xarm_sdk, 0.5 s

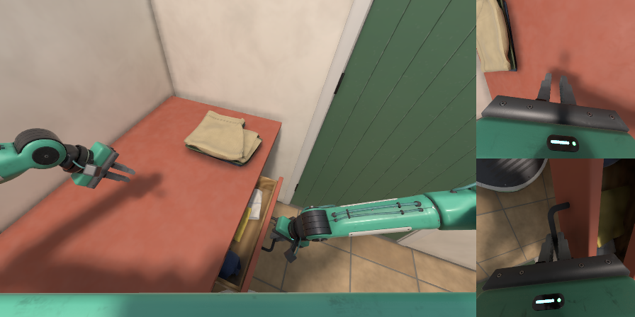R 379 -134 743, 16 38 -91, 35 84 41, 10. L 485 338 973, 31 -39 -87, -68 55 -49, 17. Base. Head 0 48. Camera 133 0 1443, 67 0 -75, 0 -100 0
right.set_servo_cartesian([379.5, -134.3, 742.8, 155.6, 0.0, 157.7])
right.set_gripper_position(76)
left.set_servo_cartesian([485.4, 338.3, 973.2, -150.6, -5.3, -132.1])
left.set_gripper_position(130)
base.move(0.0, 0.0, 0.0)
head.move(-0.1, 48.1)

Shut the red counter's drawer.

right.set_servo_cartesian([397.9, -88.7, 743.1, 155.2, -0.1, 157.7])
right.set_gripper_position(0)
left.set_servo_cartesian([485.3, 338.5, 973.2, -150.6, -5.4, -132.1])
base.move(-0.1, -0.1, 0.0)
head.move(-0.2, 48.1)
